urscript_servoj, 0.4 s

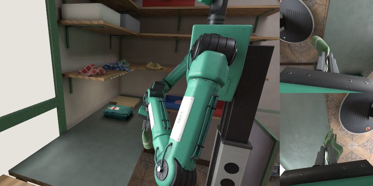R joints 39 27 -84 129 31 -94 0, 331 -16 963, 19 15 -97, -98 -3 -20, 9. L joints 9 29 -54 135 19 -101 -24, 324 85 963, 20 -15 -97, 98 4 20, 10. Torso joints 825. Base. Camera 141 830 1387, 28 -92 -28, -95 -30 5
servoj([0.6805, 0.4669, -1.4681, 2.2475, 0.5395, -1.6441, -0.0029]) # right
rq_move(235) # right
servoj([0.1567, 0.5142, -0.9438, 2.3584, 0.3341, -1.7569, -0.4128]) # left
rq_move(233) # left
set_torso([0.825])
set_base([0.000, 0.000, 0.0000])

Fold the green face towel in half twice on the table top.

servoj([0.6796, 0.4675, -1.4706, 2.2488, 0.5334, -1.6443, -0.0022]) # right
rq_move(239) # right
servoj([0.1571, 0.5136, -0.9426, 2.3572, 0.3377, -1.7577, -0.4129]) # left
rq_move(239) # left
set_base([0.000, 0.000, 0.0002])
